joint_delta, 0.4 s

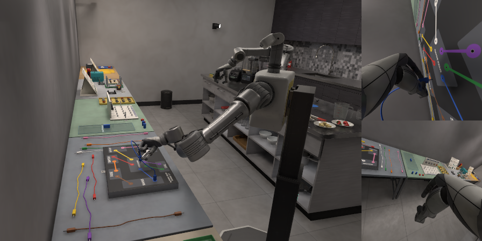R joints 57 115 -49 123 -80 51 -151, 463 -370 406, -1 7 -100, 100 9 0, 14, tips 16 29 122, 18 72 124, 7 47 80, -11 43 72. L joints 29 60 -65 111 -12 -81 45, 606 415 100, 22 76 -61, -97 24 -5, 0, tips 18 -39 122, 19 -62 123, 7 -49 67, -11 -47 60. Torso joints 850. Base. Camera -167 1487 759, 43 -85 -32, -89 -46 4

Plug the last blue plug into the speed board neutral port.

R500500500500501499499501t500500500i500500500m500500500r500500500 L491484493471480512508499t502478490i504521487m500499498r500499498 B500500500
